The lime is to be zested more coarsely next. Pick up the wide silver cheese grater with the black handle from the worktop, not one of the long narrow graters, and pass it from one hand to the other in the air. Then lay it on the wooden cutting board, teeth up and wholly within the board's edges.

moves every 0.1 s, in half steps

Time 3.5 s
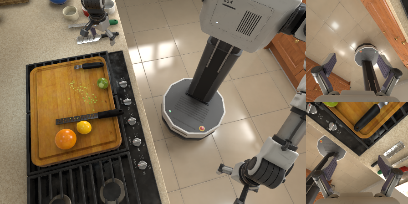C563 R453688426500600500414500550096e466613501 L581688271500600500414500550096e616593330

R504498505500500500493 L503498501
R502508512502504495500
R498524526511508488488
R495540540517512482500
R491548549519516476493
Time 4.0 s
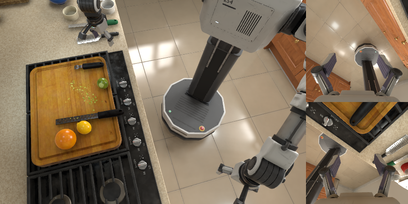C563 R452694431510599508417504556079e465614499 L581688271500600500414500550096e616593330

R493550553521520474500
R493550559521520474493
R493548561521522476500
R495548561519524476493
R494546563519524476500
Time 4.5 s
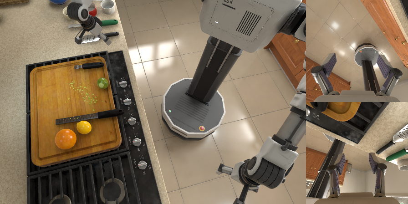C563 R449708445536591520432511572060e463617495 L581688271500600500414500550096e616593330

R493544566519524476496
R489544567520526478500
R488544570519528481500
R485542573518530483500
R482542578516532486500
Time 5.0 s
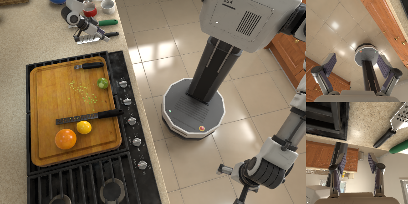C563 R445720463558579521454509589056e460622488 L581688271500600500414500550096e616593330

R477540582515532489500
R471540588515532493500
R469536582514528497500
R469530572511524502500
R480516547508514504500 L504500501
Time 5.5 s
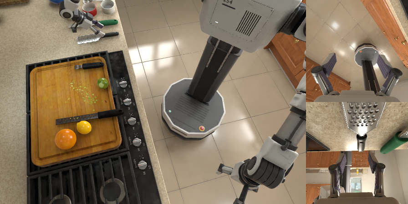C563 R437730482566574513479501598056e458634481 L581688271500600500414500550096e616593330

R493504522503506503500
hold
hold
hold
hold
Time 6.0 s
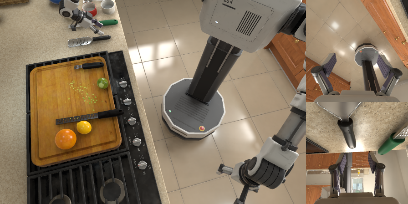C563 R436731484565574513480500598056e458635481 L581688271500600500414500550096e616593330

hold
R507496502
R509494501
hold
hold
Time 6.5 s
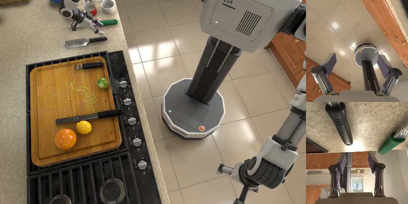C563 R437731484565574513480500598056e458635482 L581688271500600500414500550096e616593330

hold
R487500492498500511500
R466504480495498523500
R453506474493498530500
R448508471495498534500
R447508469493498534500
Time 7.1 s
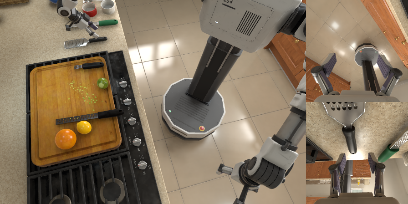C563 R427732479551586511479500598056e458632482 L581688271500600500414500550096e616593330

R450512471493498534500
R471526478493500530500
R497542491494500521500
R515544499498500511500
R521534506
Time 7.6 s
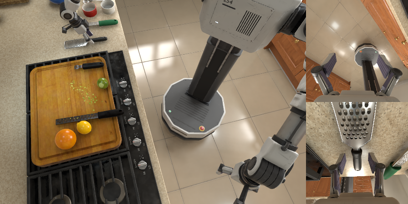C563 R421741474532594507478500598056e458632482 L581688271500600500414500550096e616593330

R516516505
hold
hold
hold
R505494502500500500482
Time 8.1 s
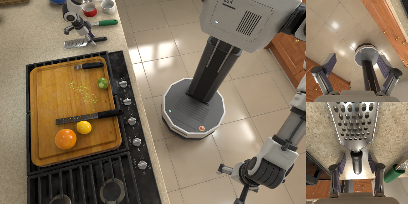C563 R423743475531595507478500598056e458633482 L581688271500600500414500550096e616593330

R504492501500500500460
R503494503500500500460
R505496502500500500469
hold
R503494501
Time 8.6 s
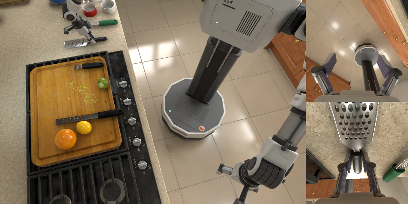C563 R423743475531595507478500598027e458632483 L581688271500600500414500550096e616593330

R495482491500504500500
R482468477500510500500
R462472458500518500500
R449484443501524502500
R446496436501526502500
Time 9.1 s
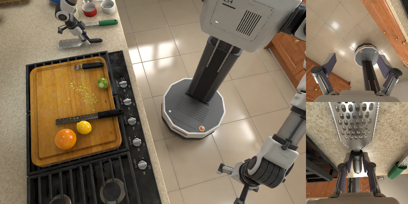C563 R415738467532595503490500599027e457634472 L581688272500600500414500550096e616593330

R453500442501522502500
R467508460498516501500
R484514478
R497510492499504503500
hold
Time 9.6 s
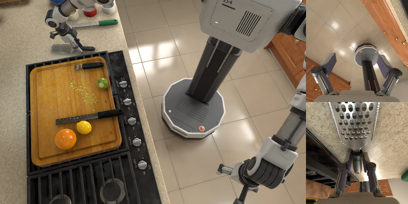C563 R407741457532595500502500600027e457649460 L581688271500600500414500550096e616593330

R504496501
hold
hold
R505496502
R505500502
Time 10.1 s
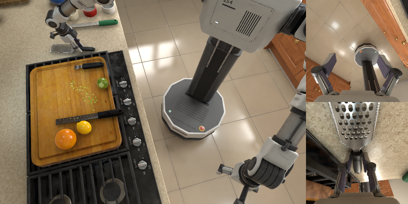C563 R406741457532595500502500600027e457649460 L581688271500600500414500550096e616593330

R505502502
R506502500
R507502502
R507502502
R506496500
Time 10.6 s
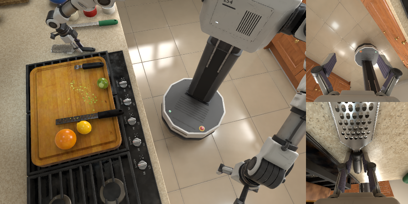C563 R407743457532595499502500600027e458651460 L581688271500600500414500550096e616593330

hold
hold
hold
R505496502
hold
R505496502500500500529
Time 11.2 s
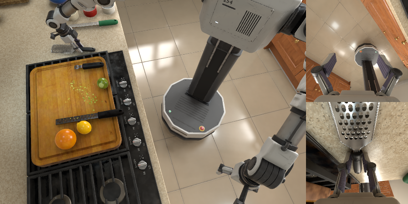C563 R407743457532595499502500600027e458650460 L581688271500600500414500550096e616593330

hold
hold
hold
hold
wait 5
R507494502
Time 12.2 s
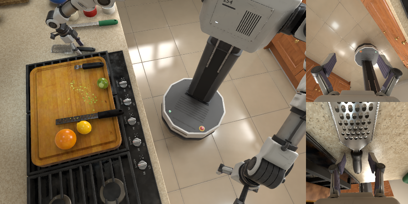C563 R406743457532595499502500600056e458651460 L581688271500600500414500550096e616593330

hold
hold
hold
R506494504503500514500
R508494504505500526500
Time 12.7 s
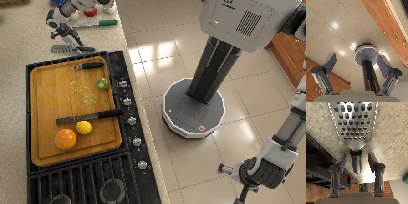C563 R406743458529596500503499600056e457646460 L581688271500600500414500550096e616593330

R511490501505498534500
R511490501507498538500
R510492499505498539500
R508496499505498539500
R507500502507498538500
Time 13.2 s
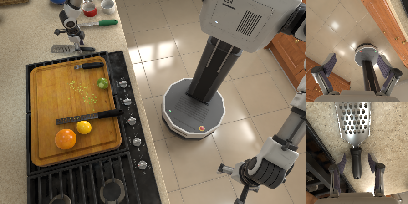C563 R408742458497600505502495600056e457627476 L581688271500600500414500550096e616593330

R506500500506498536500
R508498499504498530500
R506496500501498523500
R505496502500500513500
hold
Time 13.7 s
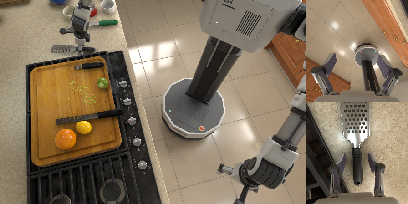C563 R409742457475597507502493600056e459627485 L581688271500600500414500550096e616593330

R503496503501500502500
hold
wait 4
R503496503
hold
hold
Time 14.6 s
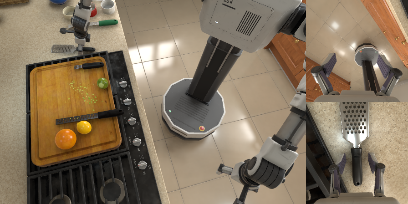C563 R408742457474596507502493600056e459627485 L581688271500600500414500550096e616593330

hold
R501498502500500500482
R501500502500500500460
R501498502500500500460
R503500503500500500460
R504502505500500500473
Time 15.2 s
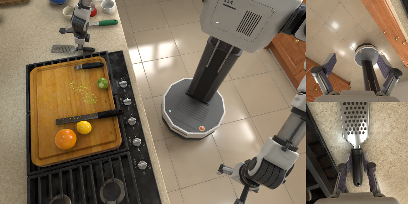C563 R408742457474596507502493600027e459627484 L581688271500600500414500550096e616593330

R503496503
R497472491
R492442471500498500500
R499414454501494502500
R511400446501488502500
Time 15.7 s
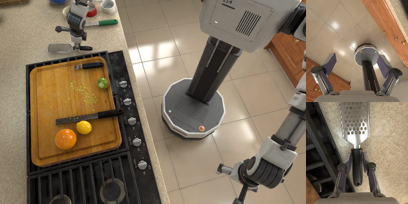C563 R406733452474596507501493600027e460623488 L580688271500600500414500550096e616593330

R522396442500482500500
R529400437500480500500
R534412431500480500500
R537422422500480500500
R541434410500482500500
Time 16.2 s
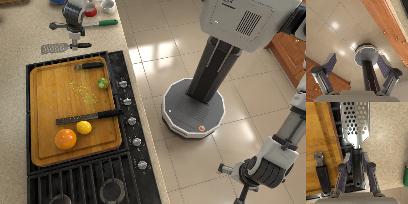C563 R412710434473596503484493599027e462613489 L581688272500600500414500550096e616593330

R546446404500484500500
R550454398500486500500
R549460397497488499500
R549466397497488499500
R549470395497488499500
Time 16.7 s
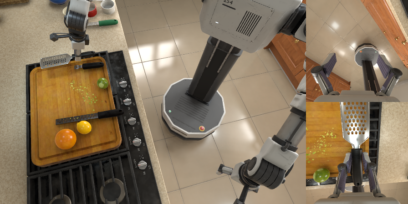C563 R423699409473596500473492596027e466593461 L581688271500600500414500550096e616593330

R550474392498488501500
R550478392498490501500
R550480392498490501500
R550480392497490499500 L501500504501500502500
R550482392497490499500 L485508511501500510500
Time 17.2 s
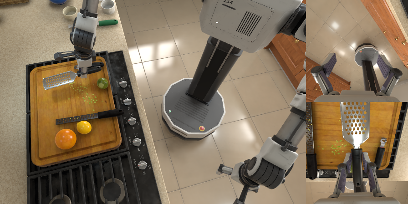C563 R435693381473596498465492593027e480585430 L581688271500600500414500550096e616593331

R550486392497490499500 L467518520505498521500
R550488392498490501500 L452528527506498530500
R551490390498490501500 L443534530508498535497
R554492391498490501500 L439536531509498539500
R554494391497490499500 L439536531509498539490
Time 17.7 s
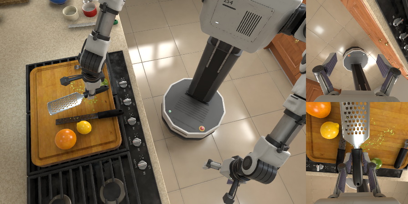C563 R447691353473596496457492590027e495587407 L568696278476597506416476548093e614596330

R556498392497490499500 L438534534508498542500
R557502394497488499500 L438534534508498542493
R558508396496488501500 L437534532507496540500
R558514398496488501500 L437534532509496539493
R561524399497488499500 L436534535509498539500
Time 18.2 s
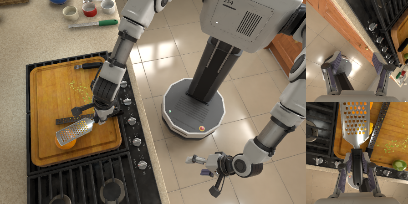C563 R460692326474596493449492586027e509598390 L551705285445583511427447543072e611604328

R565536406497488499500 L437534532507498540493
R566554421498488501500 L437534532507498540500
R567568435498488501500 L439532533508498542493
R569582447497488499500 L438532536508498542500
R568590458497488499500 L438532534507496540493
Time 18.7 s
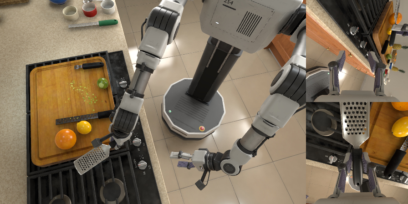C563 R476706306475596491441492580027e517620379 L535714293421559515449423538058e605619327

R557594468496490501500 L439532533509496539500
R541590478496492501500 L443530532508498537500
R526576489 L452526527507498532500
R513558500 L465518520504498524500
R506532504 L480508515501498515500
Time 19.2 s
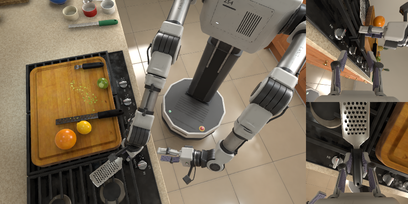C563 R485726300476596489437493577027e521642376 L522721299408535516472409531050e600638328

hold
L501498504501500502500
hold
hold
hold
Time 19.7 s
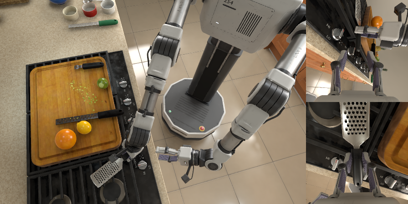C563 R485728300476596488436493577027e521645376 L521722300407532516474409531050e600640329

hold
R503496509
R502496512 L504494505
R502496512
R501496510500500500500 L502496506
